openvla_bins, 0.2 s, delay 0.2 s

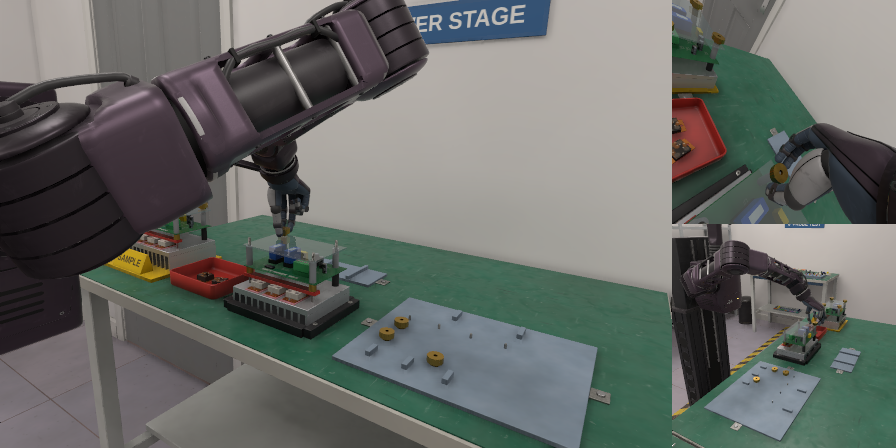R -97 7 793, -2 97 23, 22 -23 95, 25, tips 13 21 104, 20 57 105, 6 58 105, -8 35 51, -18 33 46. Base. Camera 324, 2 -97 -24

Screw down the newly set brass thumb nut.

127 128 129 129 64 112 80 128 128 128 128 128 128 128 128 128 128 129 129 128 128 130 128 128 128
